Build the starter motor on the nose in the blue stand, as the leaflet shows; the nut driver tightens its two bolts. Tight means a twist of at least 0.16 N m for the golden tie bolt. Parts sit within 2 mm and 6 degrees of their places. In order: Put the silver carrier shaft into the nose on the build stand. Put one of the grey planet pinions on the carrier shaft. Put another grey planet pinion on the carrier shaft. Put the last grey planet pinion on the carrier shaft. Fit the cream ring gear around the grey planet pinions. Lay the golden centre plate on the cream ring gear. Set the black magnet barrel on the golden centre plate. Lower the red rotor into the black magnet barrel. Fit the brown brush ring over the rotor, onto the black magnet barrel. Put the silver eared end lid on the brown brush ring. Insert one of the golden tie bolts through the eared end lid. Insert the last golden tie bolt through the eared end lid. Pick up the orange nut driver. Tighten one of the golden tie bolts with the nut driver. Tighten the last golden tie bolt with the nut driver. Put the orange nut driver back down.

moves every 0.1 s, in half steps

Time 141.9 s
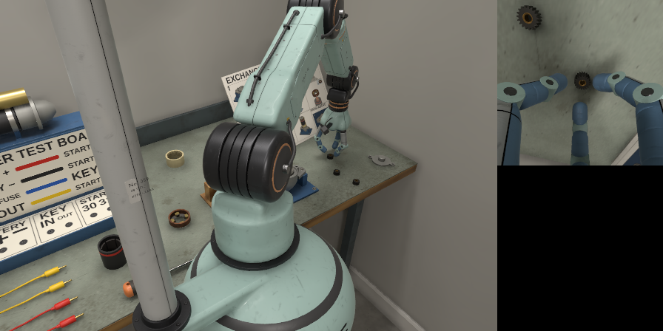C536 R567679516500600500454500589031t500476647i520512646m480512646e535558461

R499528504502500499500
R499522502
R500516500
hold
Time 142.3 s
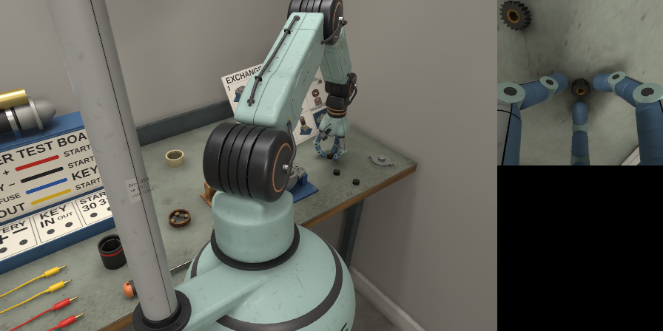C536 R567684516500600501454500589031t500476647i520512646m480512646e536562462

hold
hold
Rt500505500i496498500m504498500
hold
Rt500505500i496498500m504498500
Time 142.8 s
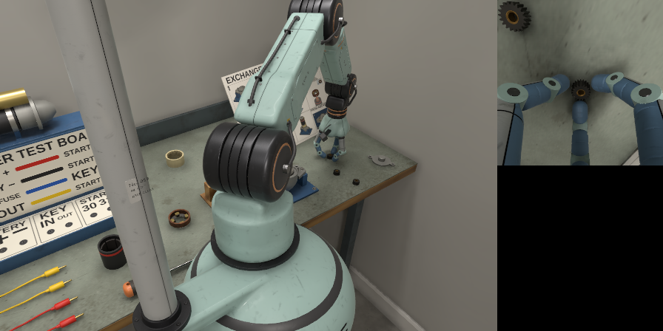C536 R567684516500600501454500589025t500480647i518511646m482510647e536562462

Rt500505500i496497500m504498500
Rt500505500i496497500m504498500
Rt500505500i496497500m504498500
Rt500505500i496498500m504497500
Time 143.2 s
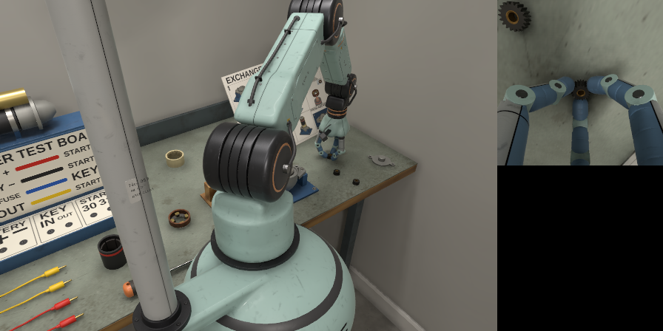C536 R567684516500600501454500589017t500485647i515509647m485509647e536562462

Rt500502499i498499499m502499499
Rt500505497i494496496m506496496
Rt500508496i490493494m510494494
R498494499t500509495i489493494m511494494
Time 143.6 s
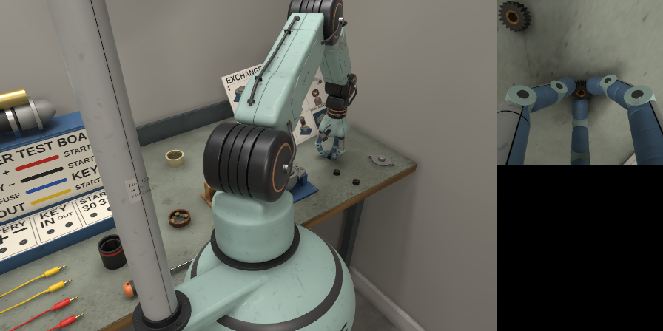C536 R567684516500600501454500589014t500486647i514508646m487508646e536562462

R498480499500504500500t500506497i493496497m507496497
R492464493500510500500i493496496
R480454482499518502500
R467448469499526502500i493495496
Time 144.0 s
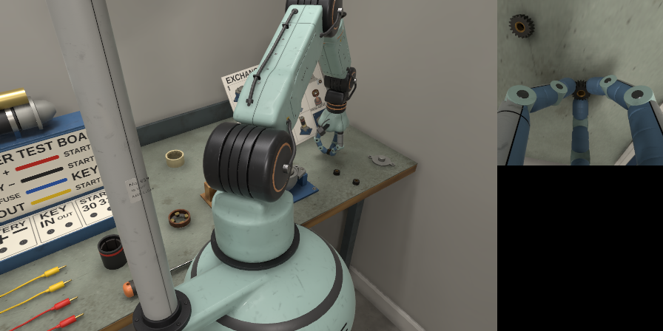C536 R565677514500600501460499592014t500486646i513508646m487508646e534555460

R456446460500530500500
R448446451498532499500
R445450448498534501500
R443452446499536502500t500507497i491494496m509495496
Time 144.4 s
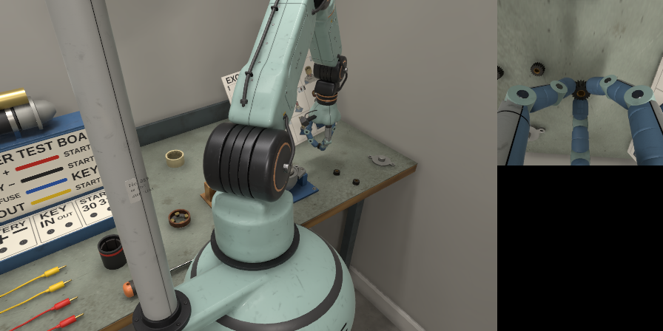C536 R556667505501600501480499598014t500486646i513508646m487508646e526540452

R441456445499536502500t500508496i490494495m510494494
R441460445498534501500
R439462444498534501500
R439464444498534501500i490493494
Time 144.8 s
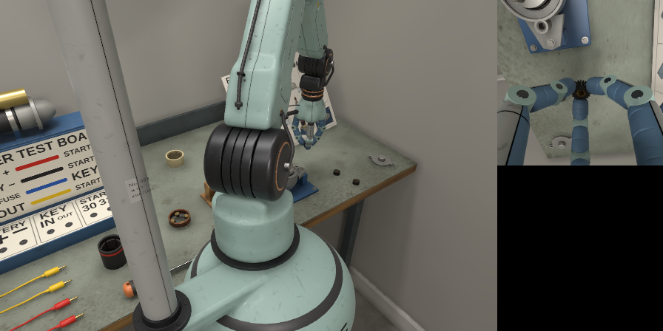C536 R541657491500600501510499599013t500486646i513508646m487508646e518527443

R443468446498534501500m509494495
R445476448499530502500
R450484452500526500500t500507497i491495496m508495496
R458494460498522499500t500506497i493496497m506497497
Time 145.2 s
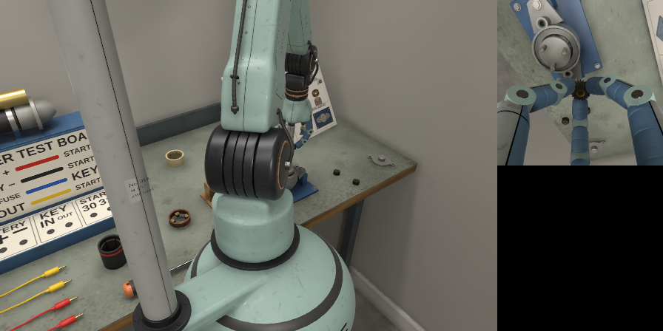C536 R529652480500600501533499595013t500486646i513508646m487507646e510518434

R465504469498520501500
R477514481499514502500
R488520490499508502500i493495496m506496497
R497516497
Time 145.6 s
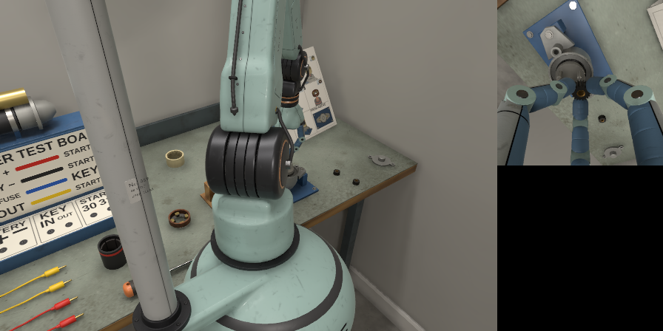C536 R524654475500600500543500590014t500486646i514508646m487508646e508518433

R500508500500502500500
R500502500
hold
hold
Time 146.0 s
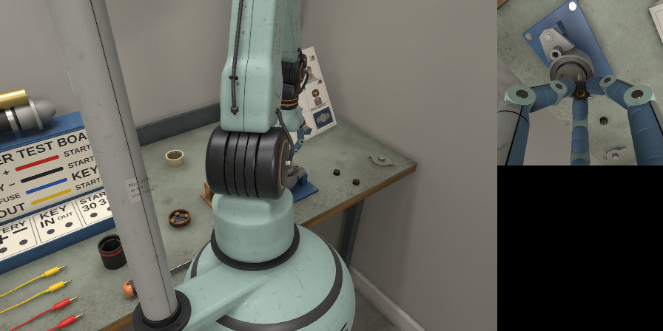C536 R524655475500600500544500590014t500486646i514508646m487508646e508518434

R500502500
R501504498499500502500
R501506498
R501508498
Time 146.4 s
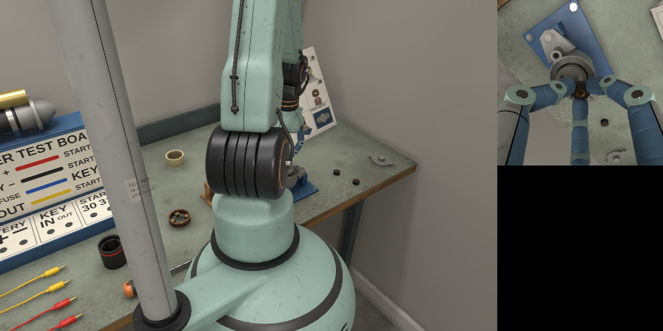C536 R524656475499600500544501590014t500486646i514508646m487508646e509519435

R500510500
R500510500
R500512500
R500512500
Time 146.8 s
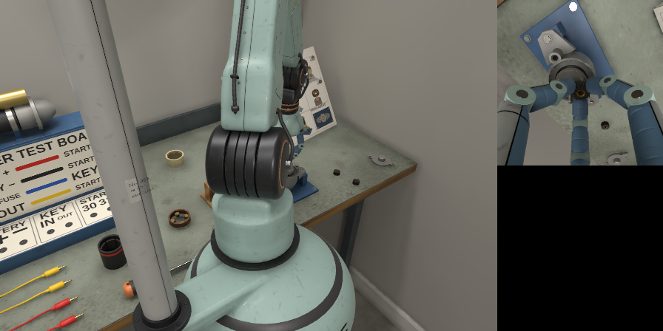C536 R524659474499600500544501590014t500486646i514508646m487508646e509520436

R500510500
R500510500
R500510500
R500510500
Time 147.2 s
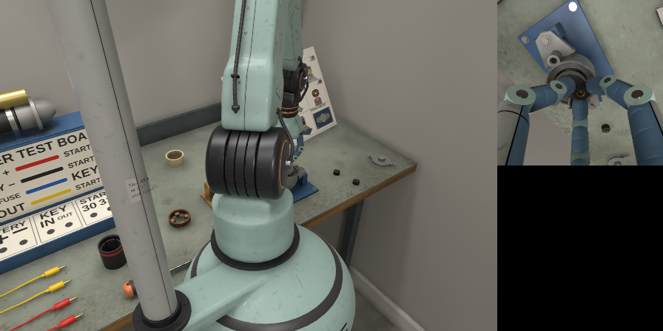C536 R524661475499600500544501590014t500486646i514508646m487508646e510521438

R500510500
R498510499
R500506500
hold
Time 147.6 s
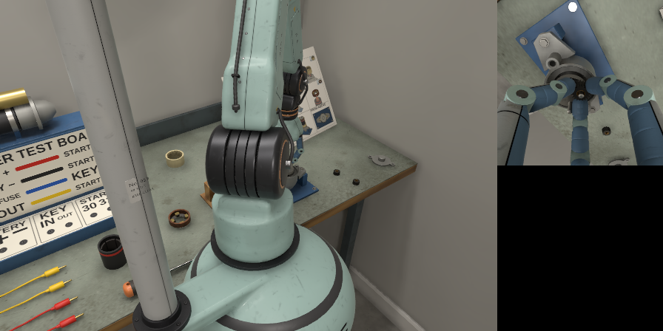C536 R524662475499600500544501590014t500486646i514508646m487508646e510522440

hold
hold
R500498500t500503499i496498499m503498499
R500496500t500499500i499500500m501500500
R500492500t500498500i502501500m498501500
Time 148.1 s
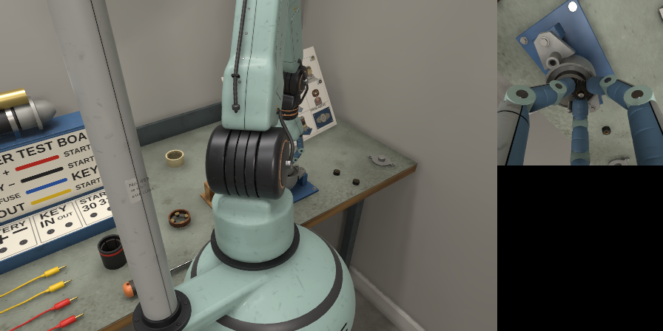C536 R524662475499600500544501590015t500485647i514508647m486508646e510522439

R500488500t500496500i504502500m496502500
R500480500t500492500i507504500m493504500
R501474498
R502470501500502500500i503502500
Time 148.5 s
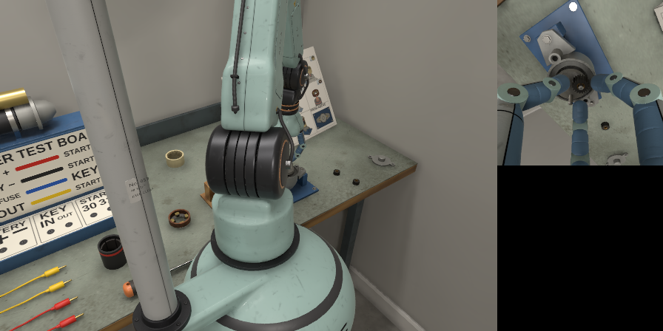C536 R524658474499600500544500590029t500478647i520511647m481511646e509520436

R508468500500504500500m499501500
R530472505500510500500
R555480506500514500500
R576496510500518500500
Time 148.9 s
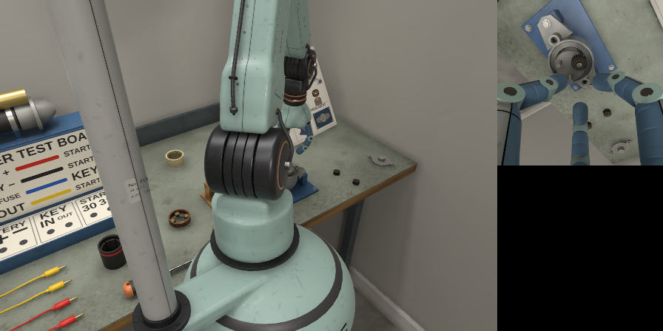C536 R530652475499600500550500587031t500476647i521512647m479512647e511517432

R590512512500520500500
R595524511498522499500
R593532511499522498500
R593538511501522498500
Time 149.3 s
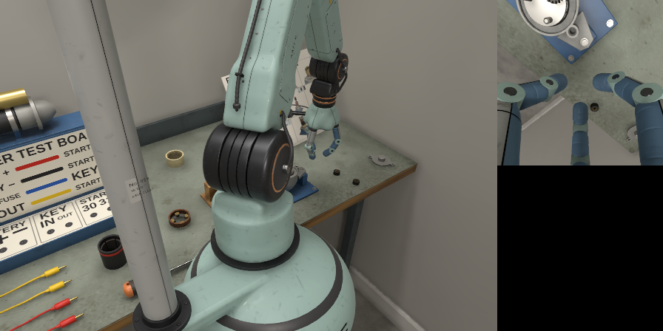C536 R548655478498600499561501579031t500476647i521512647m479512647e523523437

R591540510501522498500
R585542509501520498500
R579544509501520498500
R569540508501518498500
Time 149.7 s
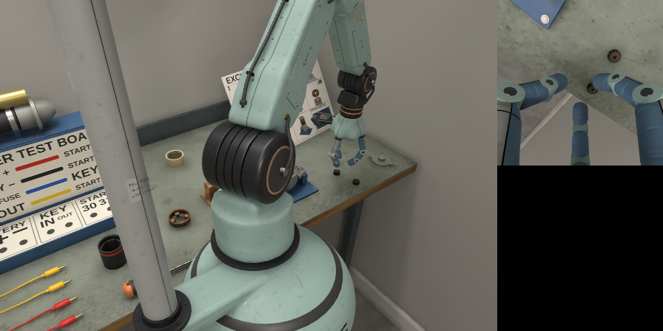C536 R569665480499600500575501567031t500476647i521512647m479512647e536533443

R558538507501516498500
R548534506501514498500
R536532505501510498500
R524528503501508498500
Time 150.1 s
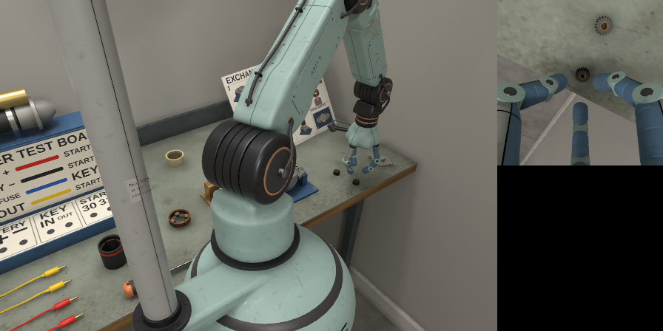C536 R580673482499600500581501559031t500476647i521512647m479512647e544542445

R514522502501506498500
R506512502
R502504501
hold
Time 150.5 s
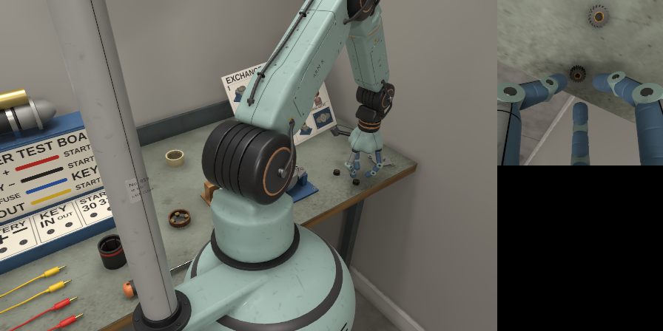C536 R582676482500600500583500556031t500476647i521512647m479512647e546544446

hold
R496512499
R494524498
R494530498
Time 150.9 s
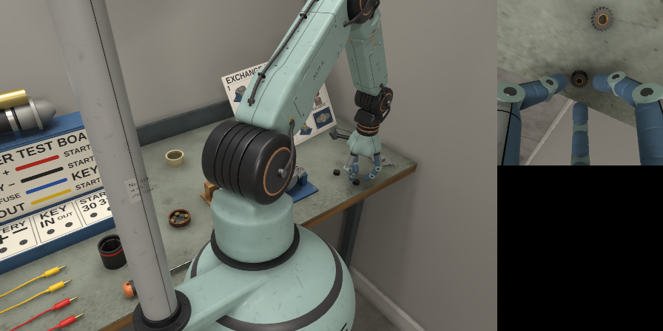C536 R581679482500600500583500556031t500476647i521512647m479512647e546546447

R494528498
R496522499
R498516499
R500508500
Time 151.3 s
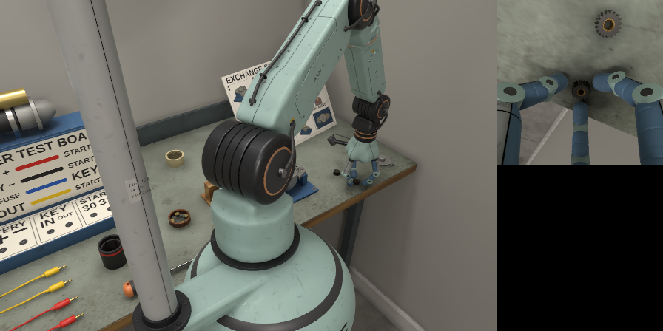C536 R581684482500600500583500556031t500476647i521512647m479512647e547549449

hold
hold
Rt500505500i496497500m504497500
hold
Rt500505500i495497500m504497500
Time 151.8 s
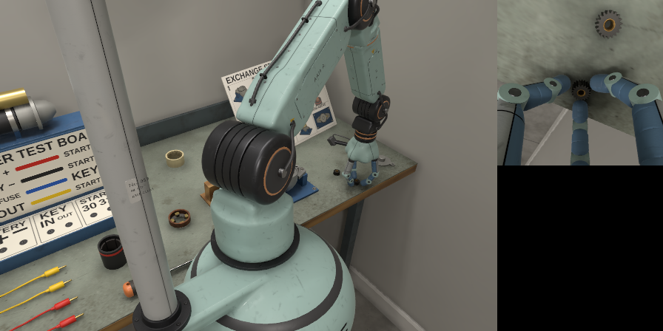C536 R581684482500600500583500556024t500480647i517510647m482510647e547549449

Rt500505500i495497500m504497500
Rt500505500i495497500m504498500
Rt500505500i495497500m505498500
Rt500505500i499500500m501500500
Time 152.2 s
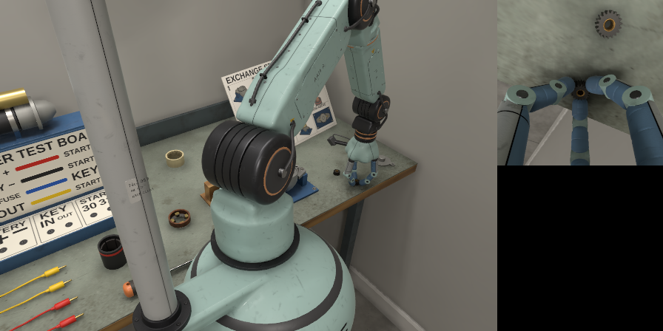C536 R581684482500600500583500556015t500485647i514508648m485508647e547549449

Rt500503498i495498497m504498497
Rt500505497i491495495m509495495
Rt500508495i487492492m512492493
R500498500i488493494
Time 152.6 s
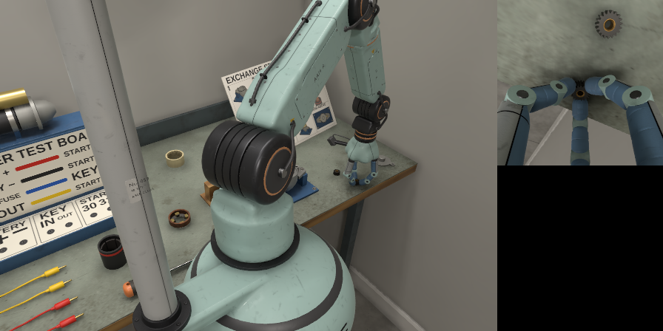C536 R581684482500600500583500556013t500486646i513507646m486508646e547549449

R498482499i489494494
R492466498500496500500m511494494
R475450495502488501500
R454440493500482500500
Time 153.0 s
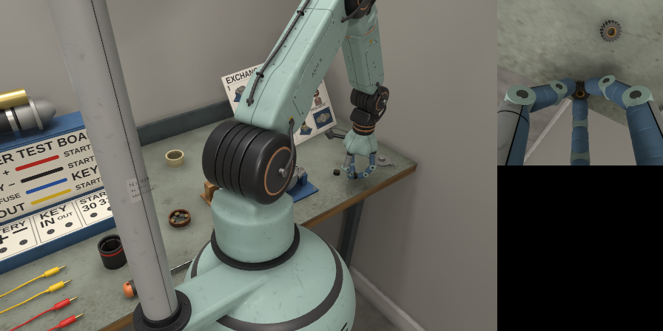C536 R577676481500600501579500561013t500486646i512507646m486508646e544543447

R434434489500478500500
R420434487500476500500
R411436484500474500500
R407442483499474502500
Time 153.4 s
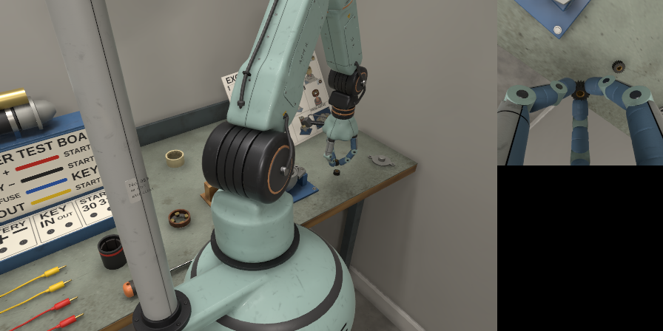C536 R559662477501600501566499575013t500486646i513507646m486508646e531529441

R407448483498474501500
R406454485498474501500
R411464484499478502500
R420472487499480502500
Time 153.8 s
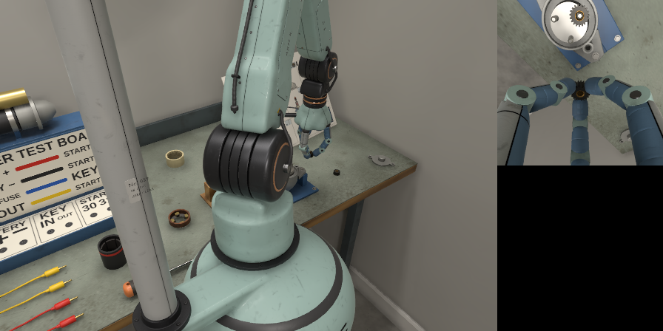C536 R539653474501600501552499585013t500486646i513507646m486508646e517519433

R434488489499484502500
R447502490499486502500
R468516495
R488522498500496500500
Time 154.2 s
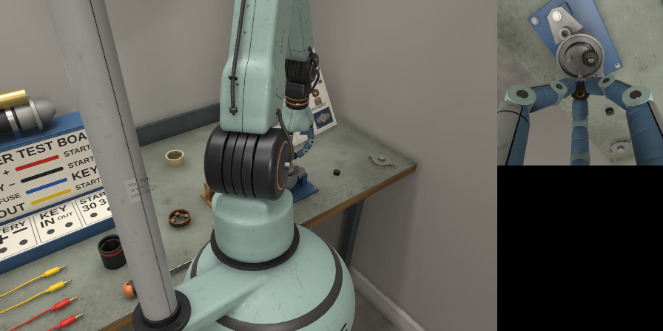C536 R530654472500600501545499590013t500486646i513507646m486508646e511517431

R498516499
R500506500499498502500
Ri489495494m510493494
R500500500500500500500
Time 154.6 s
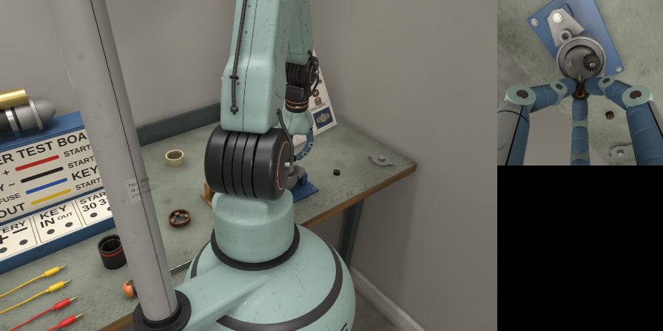C536 R530655472499600500543500590013t500486646i512507646m486508646e511518433

hold
hold
hold
R499502502499500502500
R497504503499500504500
